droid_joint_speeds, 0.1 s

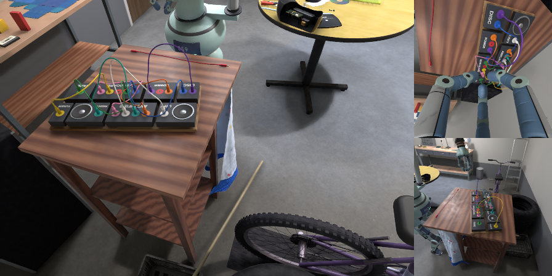R joints -26 1 95 -26 69 40, 442 106 1163, 26 -26 -93, 95 -8 29, 19, tips 0 -18 146, 15 9 146, -15 8 146. Torso joints 244. Base. Camera 1146 456 1478, -60 -21 -77, -27 96 -5

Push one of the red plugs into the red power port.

[0.46, -0.42, 0.55, 0.30, -0.25, -1.34, 0.85, 0.000, 0.000, 0.000, 0.000, 0.000, 0.000, 0.000, 0.000, 0.000, 0.000, 0.000, 0.000, 0.00]
